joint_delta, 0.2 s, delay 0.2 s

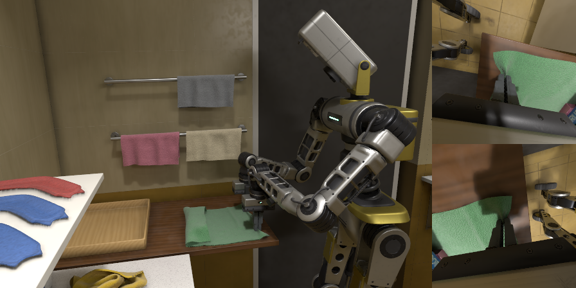R joints 13 14 -22 106 19 -110 -72, 393 -171 16, 4 1 -100, -99 -14 -4, 5. L joints 42 10 -69 93 40 -99 -12, 371 -8 18, 4 1 -100, 99 14 4, 3. Torso joints 486. Base. Camera 536 1012 571, -2 -97 -23, -100 3 -3

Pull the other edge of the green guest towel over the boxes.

R439531505617465581516495 L511510447596386472571497 B500500500
